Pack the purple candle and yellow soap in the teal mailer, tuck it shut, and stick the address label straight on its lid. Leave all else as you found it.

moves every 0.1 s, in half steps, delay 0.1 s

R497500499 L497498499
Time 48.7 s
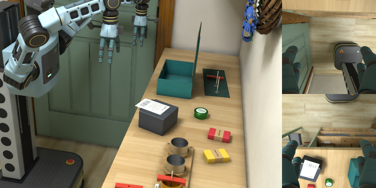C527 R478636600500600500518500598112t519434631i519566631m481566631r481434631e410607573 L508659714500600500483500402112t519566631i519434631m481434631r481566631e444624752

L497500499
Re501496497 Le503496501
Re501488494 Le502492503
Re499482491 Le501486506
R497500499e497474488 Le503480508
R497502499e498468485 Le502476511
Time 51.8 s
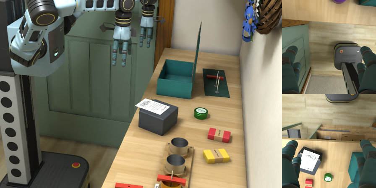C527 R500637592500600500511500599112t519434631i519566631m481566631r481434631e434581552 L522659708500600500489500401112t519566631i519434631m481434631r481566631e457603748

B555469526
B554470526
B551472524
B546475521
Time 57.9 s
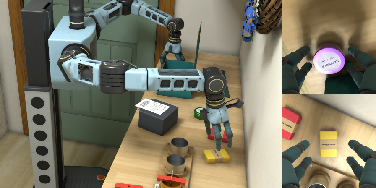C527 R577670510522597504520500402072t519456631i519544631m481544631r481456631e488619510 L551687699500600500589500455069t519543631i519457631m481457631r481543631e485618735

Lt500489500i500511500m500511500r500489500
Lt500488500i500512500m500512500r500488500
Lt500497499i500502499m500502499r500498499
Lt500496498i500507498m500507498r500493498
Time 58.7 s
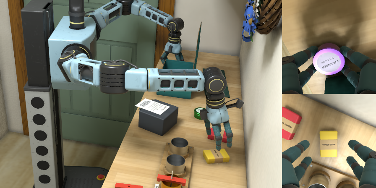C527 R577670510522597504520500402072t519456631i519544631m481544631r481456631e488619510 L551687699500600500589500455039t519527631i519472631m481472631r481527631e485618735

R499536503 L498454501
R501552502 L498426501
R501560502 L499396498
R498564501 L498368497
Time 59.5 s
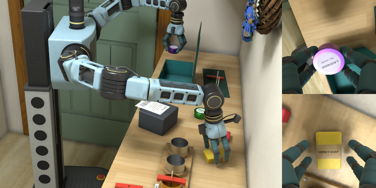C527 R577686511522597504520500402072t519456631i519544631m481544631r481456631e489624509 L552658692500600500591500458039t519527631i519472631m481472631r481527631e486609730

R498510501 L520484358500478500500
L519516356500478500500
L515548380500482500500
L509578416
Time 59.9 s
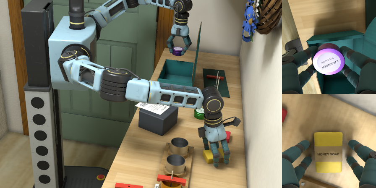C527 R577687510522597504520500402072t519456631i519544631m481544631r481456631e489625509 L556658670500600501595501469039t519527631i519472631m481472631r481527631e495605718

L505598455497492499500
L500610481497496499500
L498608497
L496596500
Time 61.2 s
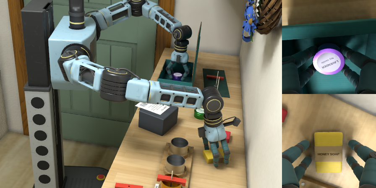C527 R577687511522597504520500402071t519456631i519544631m481544631r481456631e489625509 L556686664500600500596500472039t519527631i519472631m481472631r481527631e501613715

Rt500512500i500488500m500488500r500512500 Lt500498499i500504499m500504499r500496499
Rt500512500i500488500m500488500r500512500 Lt500501500i500499500m500499500r500501500
Rt500512500i500488500m500488500r500512500 Lt500503500i500497500m500497500r500503500
Rt500502499i500497499m500497499r500503499 Lt500505500i500495500m500495500r500505500
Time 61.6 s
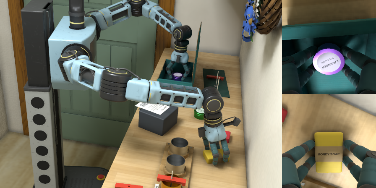C527 R577687511522597504520500402048t519469632i519533632m481533631r481468631e489625509 L556686664500600500596500472044t519530630i519470631m481470631r481530631e501613715

Rt500506498i500490498m500491498r500509498 Lt500511500i500490500m500490500r500511500
Rt500510498i500484497m500484497r500515497 Lt500508500r500509500
Rt500511498i500483497m500483497r500516497 Li500495500m500495500r500505500
hold
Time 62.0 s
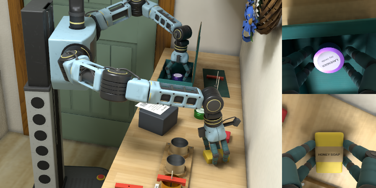C527 R577687511522597504520500402047t519469631i519532631m481532631r481469631e489625509 L556686664500600500596500472061t519539630i519462631m481462631r481538631e501613715

hold
R498494501 L497498502
R498484501 L497484502
R498466504 L498466501
R494438513 L498434501
R491412527500496500500 L499404503
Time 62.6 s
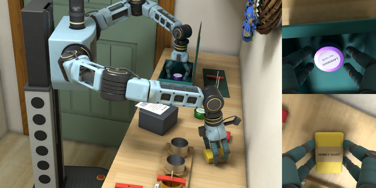C527 R577683511522597505520500402047t519469631i519532631m481532631r481469631e488623509 L556682664500600500596500472061t519539630i519462631m481462631r481538631e501612715

R485402559500484500500 L499374506
R478404594500468500500e495460508 L501354513496498498500
R471422624500452500500 L510352543488490496500t500500501
R468440645500440500500 L520362574477484493500
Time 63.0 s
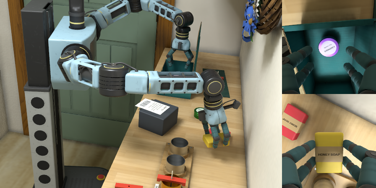C527 R575669522522597507533500406047t519469631i519532631m481532631r481469631e487618509 L557661666501600498596498473061t519539631i519462631m481462631r481538631e497606716

R467454655500434500500 L530384609466476491500
R466462660501430502500 L539406634458472486500e450510564
R466466660501426502500 L544420647454468484500
R465468659501424502500 L545428651452468483500
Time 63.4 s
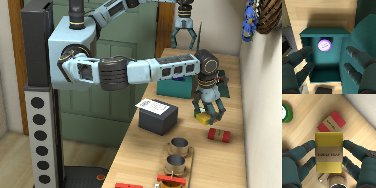C527 R570662547518597514564500423047t519469631i519532631m481532631r481469631e489615512 L563644684509597478599489488061t519539631i519462631m481462631r481538631e489606726

R465470649500426500500e536478543 L541434642454468484500
R469476632501432502500e536478546 L537442628460470485500
R476480605501446502500 L530456601469476489500
R481486575503460501500 L521468572479484492500
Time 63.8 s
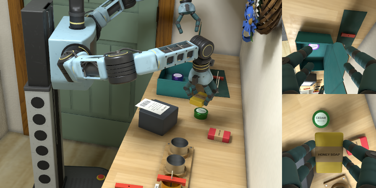C527 R566659566512598518586499449047t519469631i519532631m481532631r481469631e494611518 L570635702520590460598481506061t519539631i519462631m481462631r481538631e486610731

R488492545 L512480542487490494500
R492496521502488499500
hold
hold
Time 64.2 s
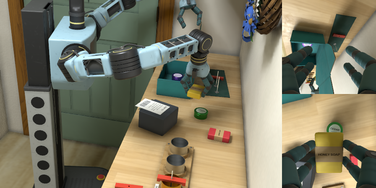C527 R565657574509597520592500461047t519469631i519532631m481532631r481469631e496611520 L572632709524586455597479513061t519539631i519462631m481462631r481538631e486610731

L497498499
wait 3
L496498498
R498498497 L495498496
hold
hold
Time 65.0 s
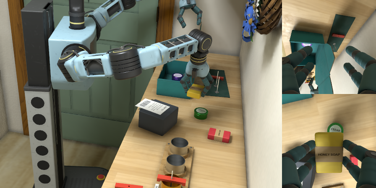C527 R565657574509597520592500461047t519469631i519532631m481532631r481469631e495611520 L572632709525586455597479513061t519539631i519462631m481462631r481538631e486610731

hold
hold
B498502495
B491510481
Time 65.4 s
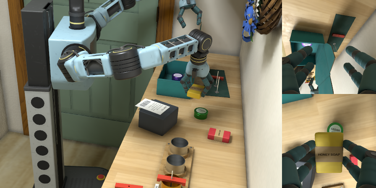C527 R564658573509597520592500460047t519469631i519532631m481532631r481469631e495611520 L573632708524586455597479512061t519539631i519462631m481462631r481538631e486610731

B482519463
B475527449
B473530444
B474528448
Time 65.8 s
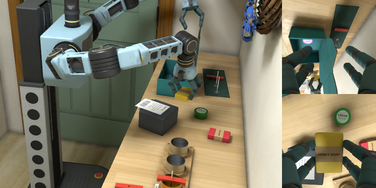C527 R544657565513597519585499447047t519469631i519532631m481532631r481469631e471611522 L572631698518586451598478497061t519539631i519462631m481462631r481538631e491610733

B480521460
B489511478
hold
hold
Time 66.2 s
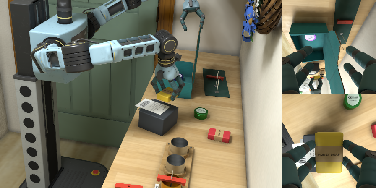C527 R537657563513597518581500442047t519469631i519532631m481532631r481469631e458611526 L573632694514586450597479491061t519539631i519462631m481462631r481538631e494610733

hold
R494496501500500500500
L493496504
hold
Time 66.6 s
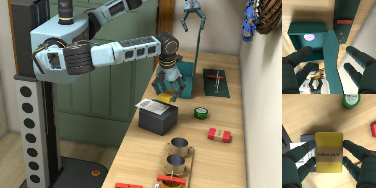C527 R537657563513597518581500442047t519469631i519532631m481532631r481469631e458611525 L573632693515586451597479492061t519539631i519462631m481462631r481538631e494610733

hold
hold
hold
hold
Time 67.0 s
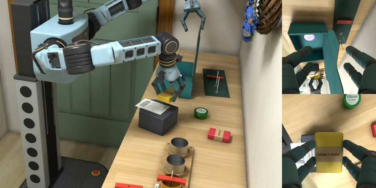C527 R537658563513597518581500442047t519469631i519532631m481532631r481469631e458611525 L573632693514586451597479492061t519539631i519462631m481462631r481538631e494610733

R497498502
R501498516500498500500
R503498536500494500500
R511498571500488500500
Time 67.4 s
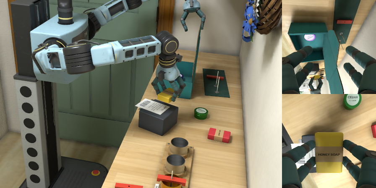C527 R537658565513598518582500443047t519469631i519532631m481532631r481469631e459611526 L573632693514586451597479492061t519539631i519462631m481462631r481538631e494610733

R517496603500484500500
R523496634500478500500
R526496656502476499500e574488588
R528496669502472499500e574488604
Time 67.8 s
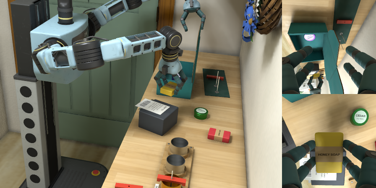C527 R541657586510598519588500453047t519469631i519532631m481532631r481469631e468609535 L573632693514586451597479492061t519539631i519462631m481462631r481538631e494610733

R528496673502472499500
R529496675502472499500
R529498675502472499500
R529500675501472497500
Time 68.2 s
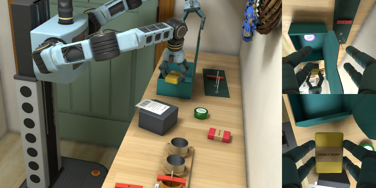C527 R546657610507598521594501465047t519469631i519532631m481532631r481469631e479609555 L573632694514586451597479492061t519539631i519462631m481462631r481538631e494610733

R527508667501474497500
R520538638501478497500
R513572600502484499500
R505600558
